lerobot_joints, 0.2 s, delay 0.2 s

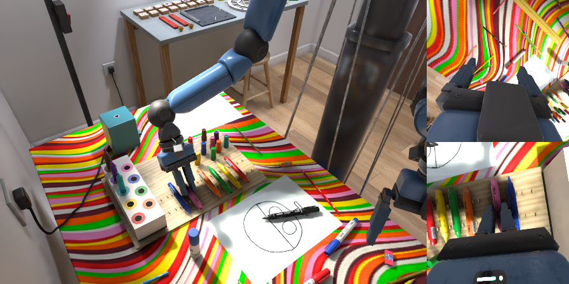R joints 15 13 63 34 -78 84, 521 -208 24, 16 52 -84, 96 -29 0, 18. L joints 7 6 119 -3 -105 7, 507 281 249, 34 9 -94, 26 -97 0, 94. Torso joints 752. Base. Camera 905 205 711, -57 -47 -67, -64 77 0
{"right_j1.pos": 15.1, "right_j2.pos": 13.5, "right_j3.pos": 62.9, "right_j4.pos": 33.9, "right_j5.pos": -77.8, "right_j6.pos": 84.0, "right_grip.pos": 19, "left_j1.pos": 7.4, "left_j2.pos": 5.7, "left_j3.pos": 119.0, "left_j4.pos": -2.7, "left_j5.pos": -104.5, "left_j6.pos": 6.6, "left_grip.pos": 100, "t1.pos": 751.5, "forward.pos": 0.0, "left.pos": 0.0, "turn_left.pos": 0.0}

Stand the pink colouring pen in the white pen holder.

{"right_j1.pos": 14.8, "right_j2.pos": 12.8, "right_j3.pos": 64.8, "right_j4.pos": 33.5, "right_j5.pos": -78.2, "right_j6.pos": 84.7, "right_grip.pos": 1, "left_j1.pos": 7.4, "left_j2.pos": 5.7, "left_j3.pos": 119.1, "left_j4.pos": -2.7, "left_j5.pos": -104.5, "left_j6.pos": 6.6, "left_grip.pos": 100, "t1.pos": 751.5, "forward.pos": -0.1, "left.pos": 0.1, "turn_left.pos": 0.0}
